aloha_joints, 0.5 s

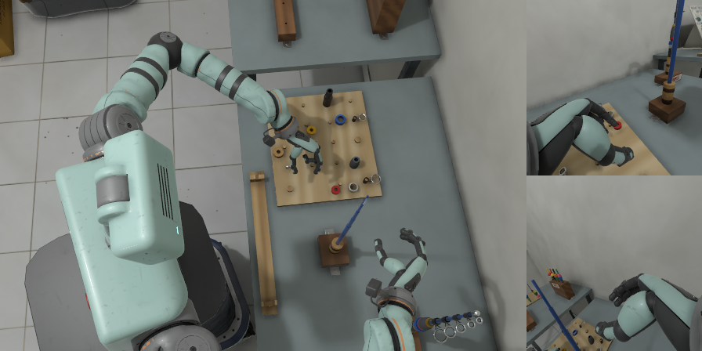R joints 80 97 -54 121 114 -31 80, 516 -174 411, 4 87 -50, 100 -5 -1, 38, tips 13 14 104, 18 65 105, 3 65 106. L joints 50 62 -51 110 85 -41 50, 491 108 105, -22 -53 -82, -92 39 -1, 26, tips 13 -13 105, 13 -66 105, 6 -37 62. Torso joints 178. Base. Camera 225 -274 1305, 12 32 -94, 93 -37 0
[0.865, 1.079, -0.896, 1.928, 1.476, -0.723, 0.877, 0.32, 0.013, -0.013, 0.105, 0.013, -0.066, 0.105, 0.006, -0.037, 0.062, 1.395, 1.689, -0.936, 2.114, 1.984, -0.534, 1.389, 0.47, 0.013, 0.014, 0.104, 0.018, 0.065, 0.105, 0.003, 0.065, 0.106, 0.178, 0.000, 0.000, 0.000]

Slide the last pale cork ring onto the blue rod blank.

[0.647, 1.294, -0.748, 1.830, 2.026, -0.694, 0.241, 0.32, 0.013, -0.013, 0.105, 0.013, -0.066, 0.105, 0.006, -0.037, 0.062, 1.395, 1.688, -0.936, 2.113, 1.983, -0.535, 1.390, 0.47, 0.013, 0.014, 0.104, 0.018, 0.065, 0.105, 0.003, 0.065, 0.105, 0.178, 0.000, 0.000, 0.000]
